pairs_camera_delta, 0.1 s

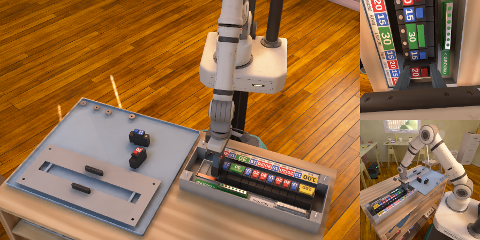R 131 132 1476, 2 73 68, -40 63 -66, 39. Base. Camera 2003, -2 -73 -68

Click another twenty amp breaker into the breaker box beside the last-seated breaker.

position x=+0 y=+2 z=+1 grip=-39 | base forward=+0 left=+0 turn_left=+0.0
